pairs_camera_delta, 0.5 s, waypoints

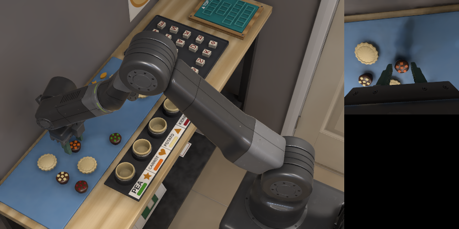R -290 85 1439, 0 61 79, 48 -69 54, 45. Base. Camera 1226, 0 -61 -79

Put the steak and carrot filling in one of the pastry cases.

position x=+0 y=-5 z=-6 rotation rx=+0.0 ry=+0.0 rz=+0.1 grip=-12
